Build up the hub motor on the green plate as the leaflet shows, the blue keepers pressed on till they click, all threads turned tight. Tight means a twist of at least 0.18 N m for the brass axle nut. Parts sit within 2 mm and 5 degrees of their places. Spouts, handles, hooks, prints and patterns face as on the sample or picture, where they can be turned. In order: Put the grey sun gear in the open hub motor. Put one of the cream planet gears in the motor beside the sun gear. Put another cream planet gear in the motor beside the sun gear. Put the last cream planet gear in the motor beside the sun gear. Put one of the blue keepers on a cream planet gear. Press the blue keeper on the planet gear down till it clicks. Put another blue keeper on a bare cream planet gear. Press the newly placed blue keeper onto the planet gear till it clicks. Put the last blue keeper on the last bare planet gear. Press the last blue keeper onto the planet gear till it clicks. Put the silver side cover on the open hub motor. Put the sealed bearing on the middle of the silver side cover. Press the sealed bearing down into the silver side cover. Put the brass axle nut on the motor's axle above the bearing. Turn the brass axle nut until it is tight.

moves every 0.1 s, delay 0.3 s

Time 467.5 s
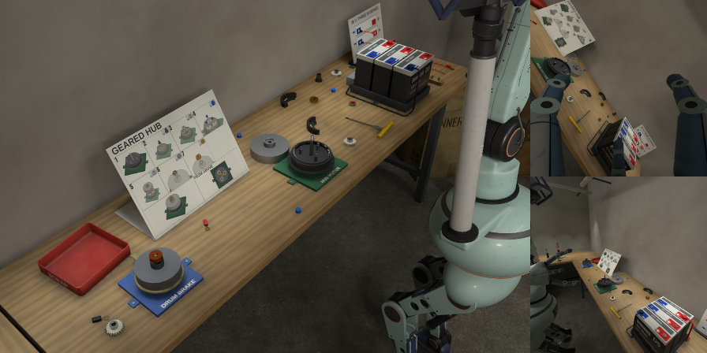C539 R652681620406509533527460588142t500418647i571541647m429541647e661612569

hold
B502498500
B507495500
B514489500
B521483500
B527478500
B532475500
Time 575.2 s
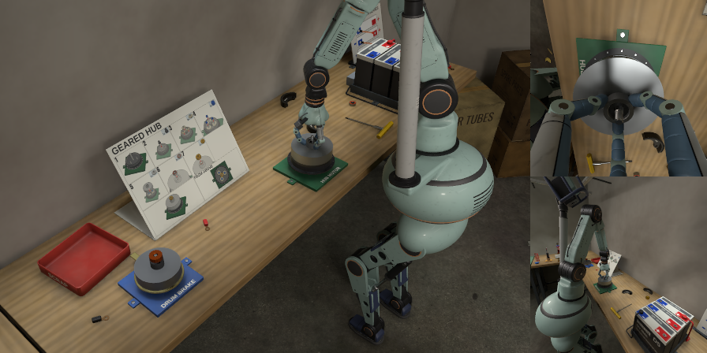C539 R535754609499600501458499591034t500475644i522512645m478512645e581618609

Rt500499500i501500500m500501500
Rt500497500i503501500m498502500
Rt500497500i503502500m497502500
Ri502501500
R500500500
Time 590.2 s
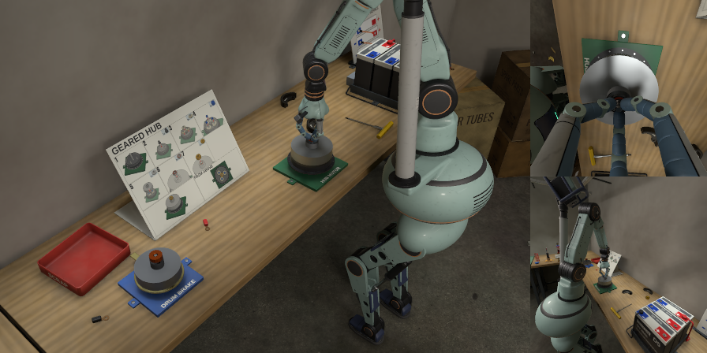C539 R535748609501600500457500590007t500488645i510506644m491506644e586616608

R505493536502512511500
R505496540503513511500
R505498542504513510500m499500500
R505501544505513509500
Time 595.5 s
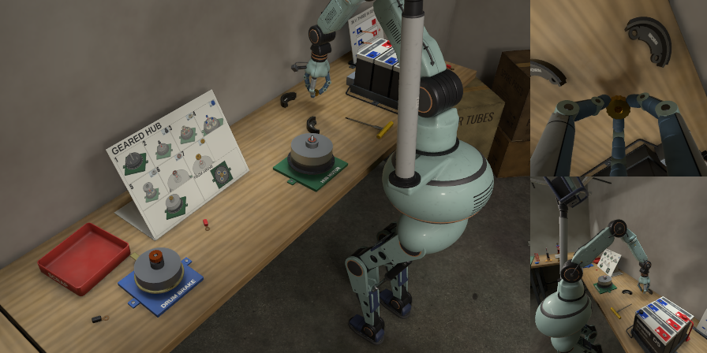C539 R542762704493599511529491595027t500478646i519510646m481511646e580638652

R497482459506486504500i486492493
R496483459505485503500
R496484459505485502500m513492493
R496484459504484502500
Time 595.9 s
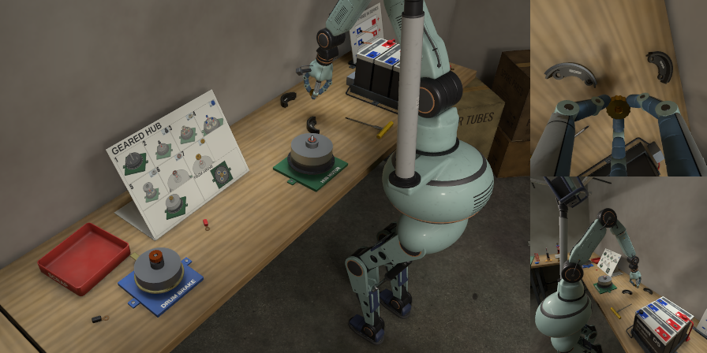C539 R541753686482596521511481598027t500478646i518511646m481511646e586625637

R495485458502484501500
R495486458501484499500
R495488459501483498500
R495488459500483497500
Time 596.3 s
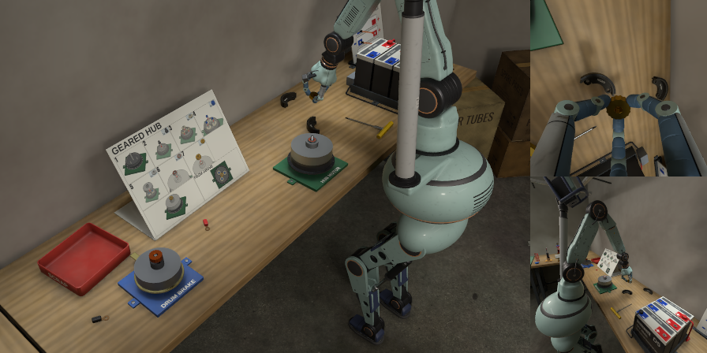C539 R540747671474594523491474596027t500478646i519510646m481511646e593617624

R495489460499483496500
R495490462498483496500
R495492463497483495500
R495493464497483494500m514492493
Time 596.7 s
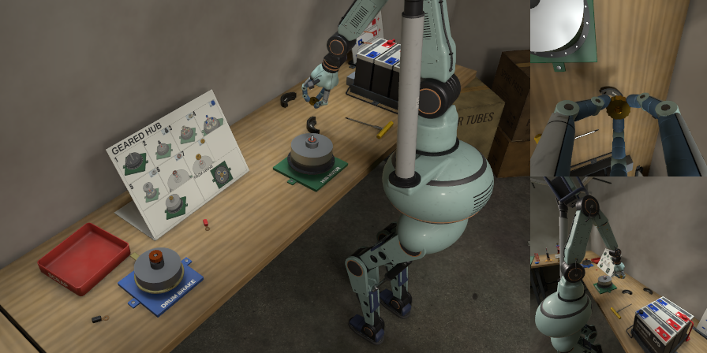C539 R538741650471594517464473589027t500478646i519510646m481511646e600612615

R494493465497484493500
R495494465496484492500
R495496467496485491500
R494498468497485491500
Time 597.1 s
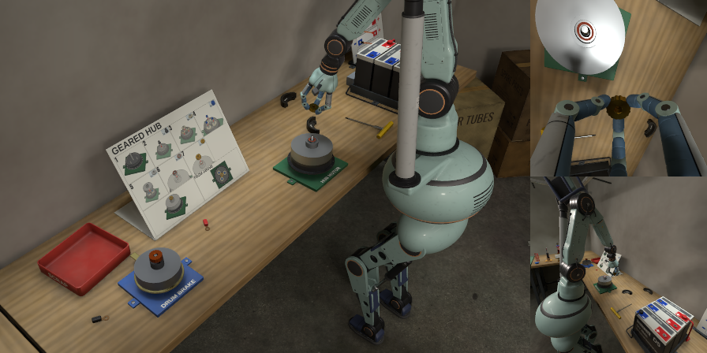C539 R537737634476597508440479577027t500478646i519510646m481511646e604610610

R495500470498486491500
R496503471499488491500
R496506476499491492500
R497509482500493493500
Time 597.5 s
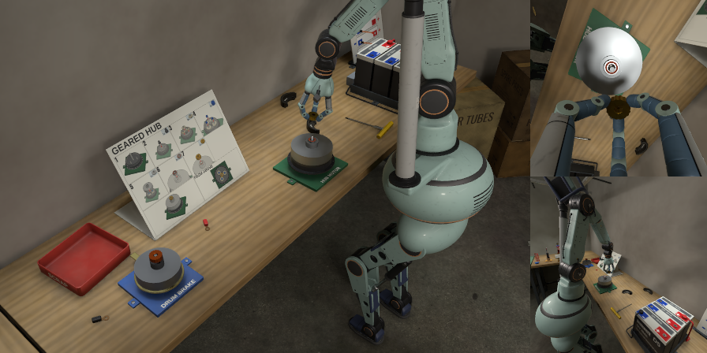C539 R536736619488599500422490562027t500478646i519510646m481511646e602611608

R498510490500496496500
R500508495
R500504499
R500501500
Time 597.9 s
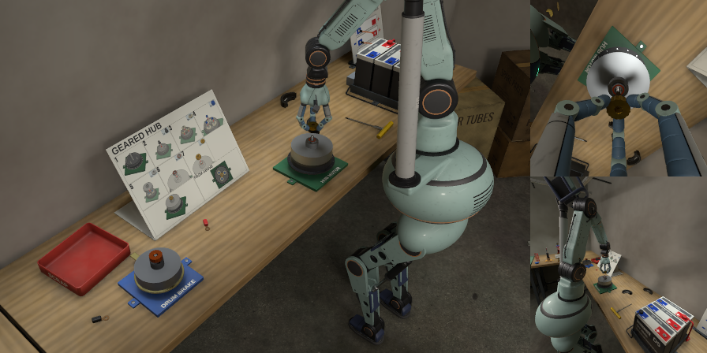C539 R535739609500600500414500551027t500478646i519510646m481511646e595612608

hold
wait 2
R500504500500500499500
R500508500
R499509500
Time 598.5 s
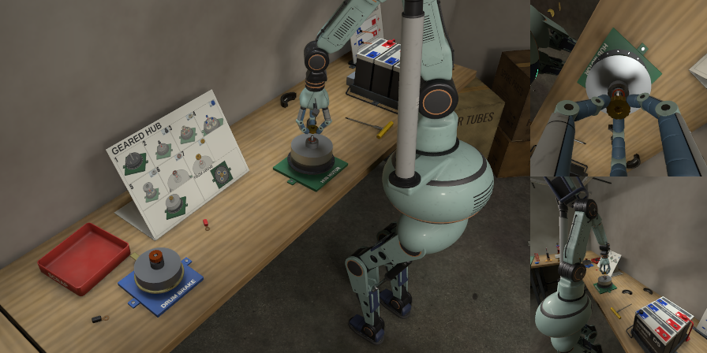C539 R535741609500600500414500551027t500478646i519510646m481511646e592613608

R500508501
R501507500
R500506500
R499505500
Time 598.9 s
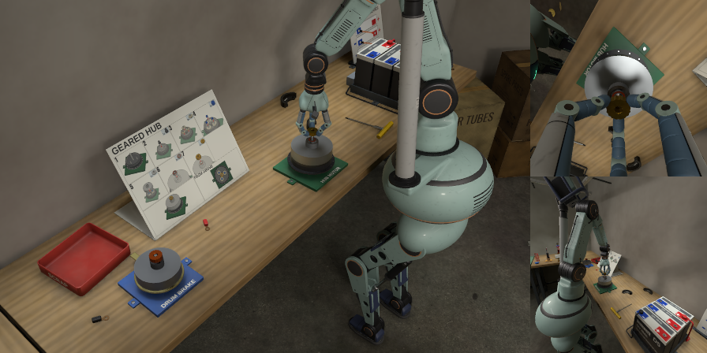C539 R535743609501600500414501551027t500478646i519510646m481511646e590614608

R500504500
hold
hold
Rt500512495i485492492m514491493
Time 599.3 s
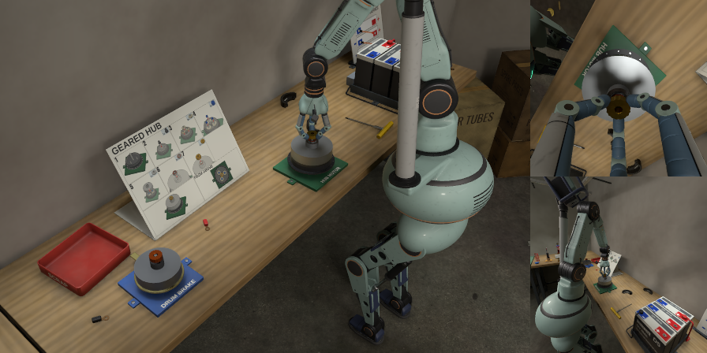C539 R535746609501600500414501551027t500478646i519510646m481511646e587615608

hold
R500500500500502499500
R500500500500511499500
R500500500500523500500
R500500501500537500500
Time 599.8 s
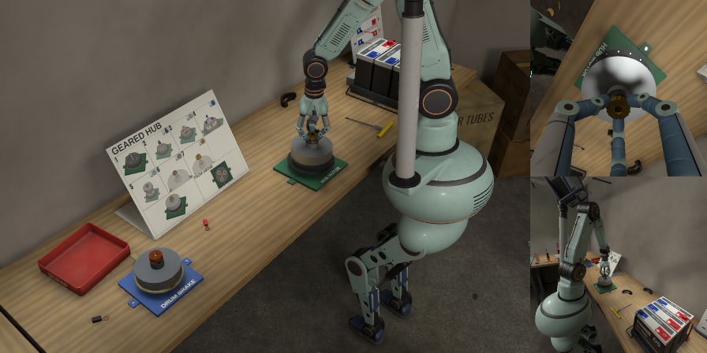C539 R535747609501600500414501551027t500478646i519510646m481511646e587615608

R500500500501547500500
R500500500501551500500
R500500500501552500500
R500500500501553499500
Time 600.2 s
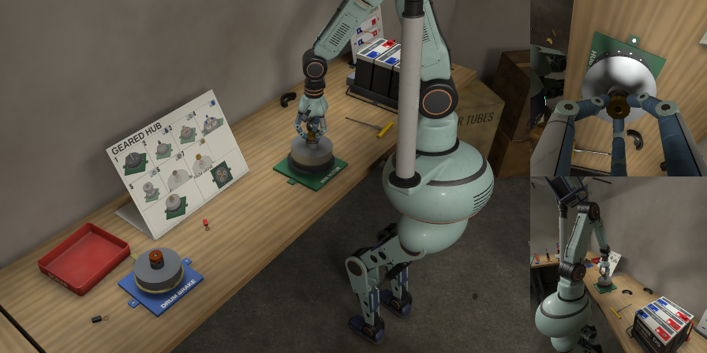C539 R535747609501600499443502582027t500478646i519510646m481511646e586616609

R500500500501553499500
R500500500501552500500
R500500500501553500500
R500500500501553500500
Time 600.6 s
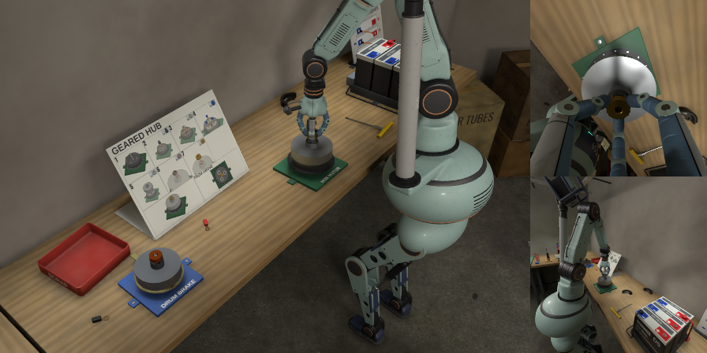C539 R535747609502600499519500598027t500478646i519510646m481511646e586616608

R500500500501551500500
R500500500501541500500
R500501500500530499500t500509496i488494495m511492495
R500501500500517499500t500503499i496498499m504497499
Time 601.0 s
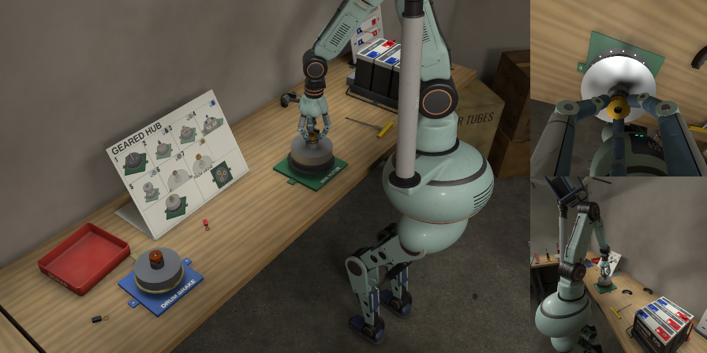C539 R535747609501600499584500555027t500478646i519510646m481511646e587616609

R500500500500507500500t500499500i501500500m499501500
R500500499500503500500t500497500i503501500m497502500
R500501500500500500500t500496500i503502500m496502500
R500501500500490500500m497501500
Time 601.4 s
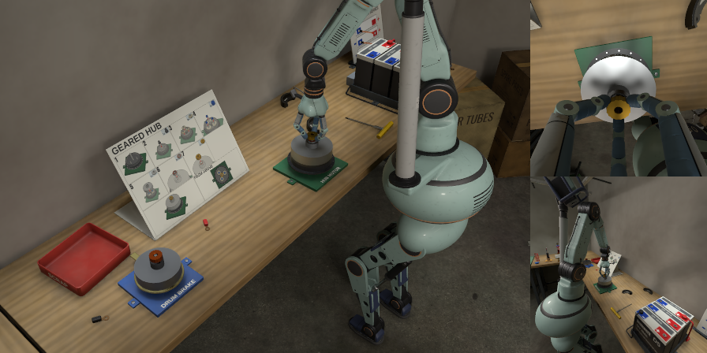C539 R535747609501600499598499519029t500478646i519511646m480512646e586616609

R500500500500477500500t500498500i502502500
R500500500500464500500t500498500i502501500
R500500500499454500500i502501500
R500500500499450500500m499501500
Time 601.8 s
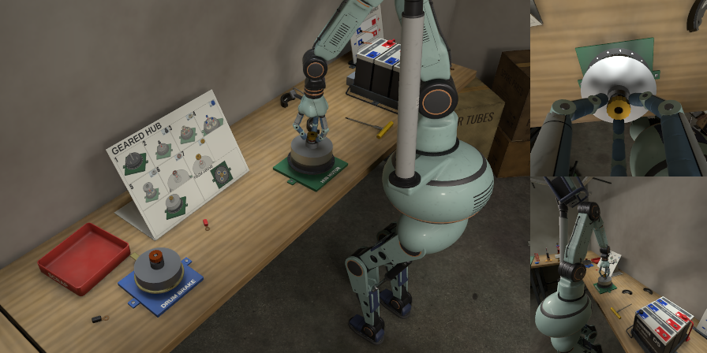C539 R535747609501600499596499528036t500474646i522513646m477513646e586616609

R500500500499449501500i501501500
R500500500499449501500
R500500500499448500500
R500500500499448500500
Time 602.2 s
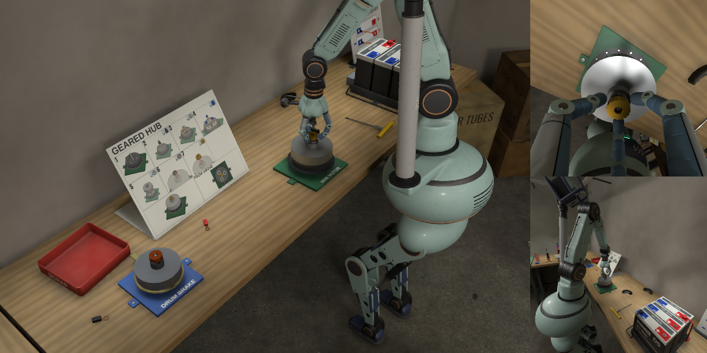C539 R535747609501600499556500583039t500472646i524514646m476514646e586616609

R500500500499448500500
R500500500499449500500
R500500500499449501500
R500500500499449501500
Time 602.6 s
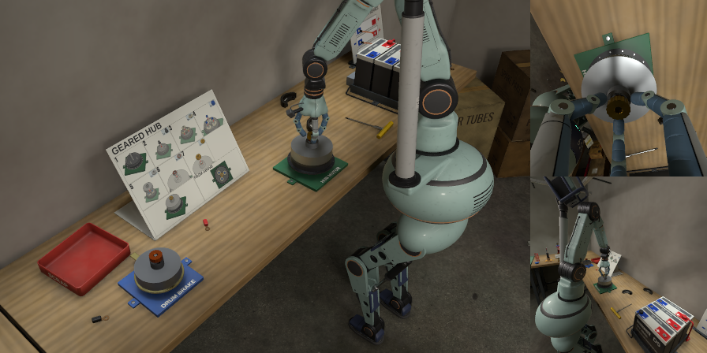C539 R535747609501600499481501598040t500472646i525514646m476514646e586616609

R500500500499449500500
R500500500499449500500
R500500500499448500500
R500500500499448500500
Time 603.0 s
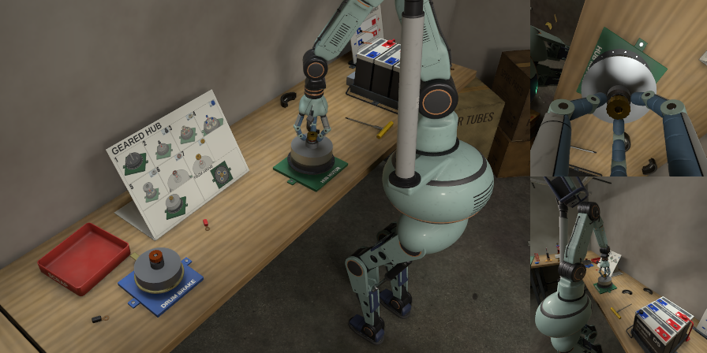C539 R535747609501600499417501556040t500472646i525514646m476514646e586616609

R500500500499448501500
R500500500499449501500
R500500500500448500500
R500500500500448500500
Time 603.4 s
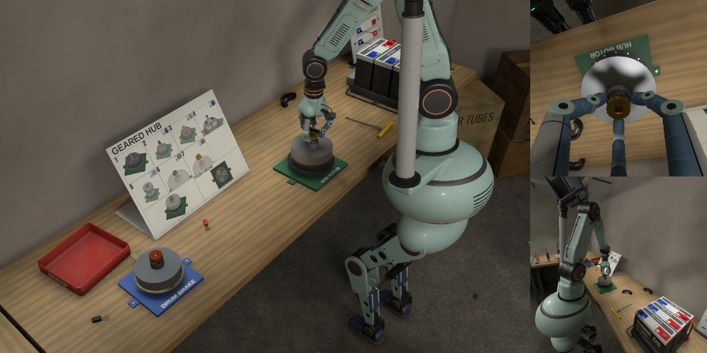C539 R535747609501600499400501491040t500472646i525514646m476514646e586616609

R500500500499449500500
R500500500499448500500
R500500500499449501500
R500500500499449501500
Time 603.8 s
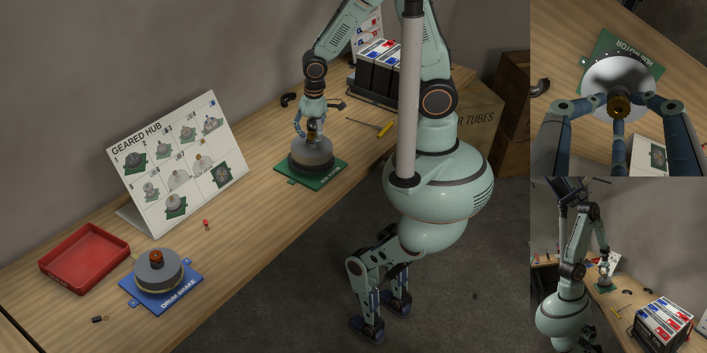C539 R535747609501600499436500423040t500472646i525514646m476514646e586616608

R500500500499448500500
R500500500499448500500
R500500500499449500500
R500500500499448501500
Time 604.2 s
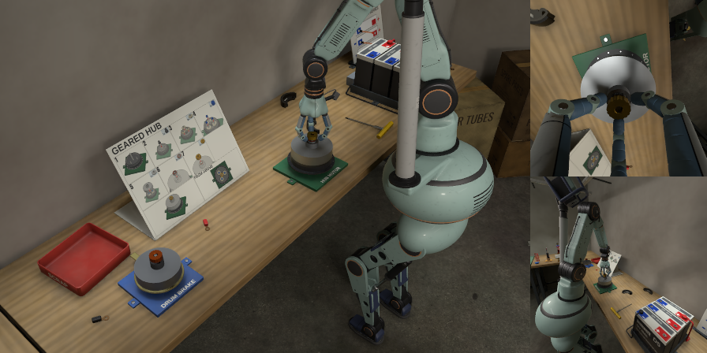C539 R535747609501600499518499402040t500472646i525514646m476514646e586616609

R500500500499450501500
R500500500500459501500
R500500500500471500500
R500500500500485500500
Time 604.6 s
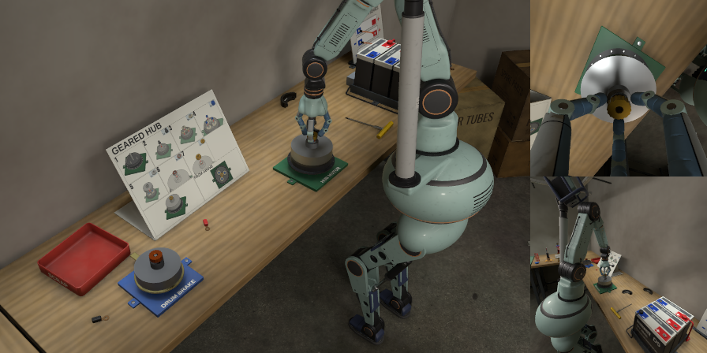C539 R535747609501600499582498443040t500472646i525514646m476514646e586616609

R500500500500495500500
hold
hold
R500500500500502500500t500504500i496498500m504498500
